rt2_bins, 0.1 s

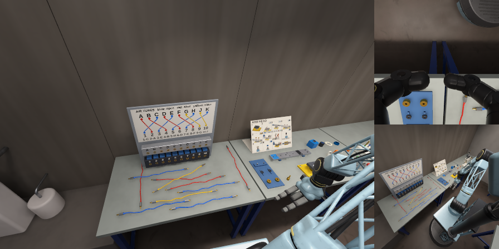R 334 -475 199, -1 1 -100, -1 100 1, 19, tips 0 -22 158, 30 123 158, 0 20 160, -30 123 158. Base. Head -9 36. Camera 27 190 1003, 80 -12 -58, -15 -99 0

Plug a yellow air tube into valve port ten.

0 138 137 128 129 129 130 224 128 128 128 128 128 128 128 128 128 128 128 128 128 128 128 128 128
